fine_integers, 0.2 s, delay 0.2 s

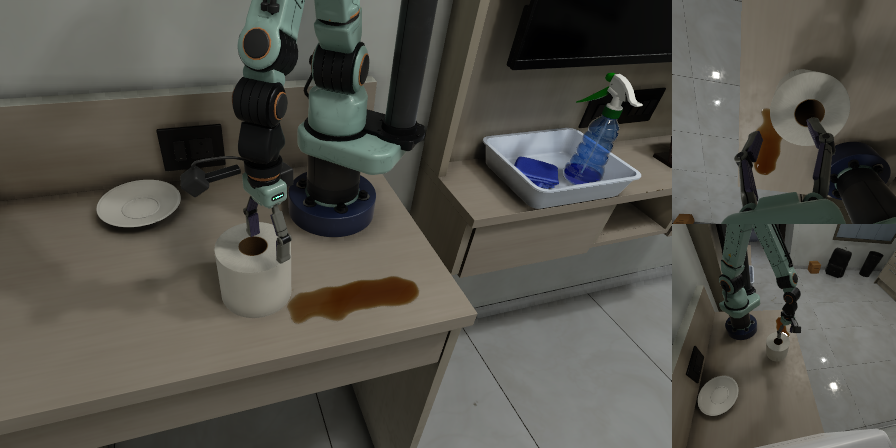R 264 35 134, 0 0 -100, -34 -94 0, 58. Camera 638 315 546, -70 -33 -63, -47 88 6
26352,3534,13433,-30928,5442,-22,5799

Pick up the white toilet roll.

26346,3603,8149,-30932,5433,-11,5799
